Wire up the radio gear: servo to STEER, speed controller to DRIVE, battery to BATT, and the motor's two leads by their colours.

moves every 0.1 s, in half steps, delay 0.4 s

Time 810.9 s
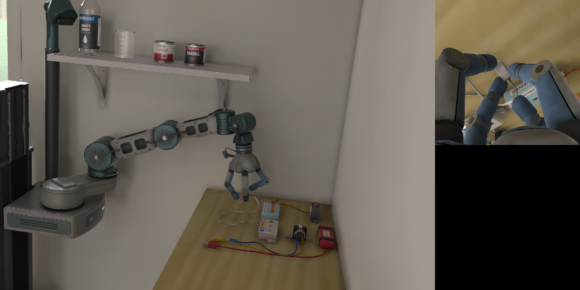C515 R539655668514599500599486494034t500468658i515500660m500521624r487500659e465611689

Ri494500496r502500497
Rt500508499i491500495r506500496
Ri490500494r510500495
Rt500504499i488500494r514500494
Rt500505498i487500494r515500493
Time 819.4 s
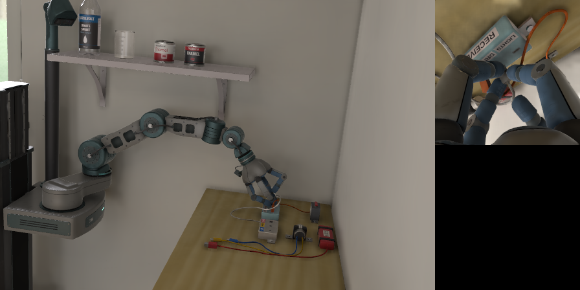C515 R563656665561578485578438495021t500481658i512500657m500521624r485500658e453602691

Rt500498500i493500499r511500497
Rt500496501i488500496r512500495
Rt500494501i484500492r512500494
hold
hold
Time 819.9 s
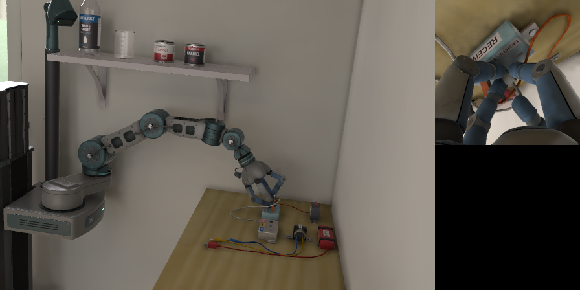C515 R562657665560579486579439495019t500483657i517500660m500521624r487500659e453602691

Rt500500502r501500498
Rt500500503r499500498
R500510500t500499503r499500498
Rt500497503r504500496
Rt500494502r510500495
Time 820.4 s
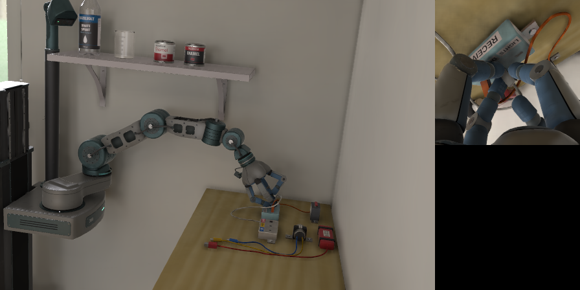C515 R563657664560578485579439495021t500481656i514500660m500521624r486500660e453602691

Rt500492501r515500494
hold
R500508496
R498504500
R498500504
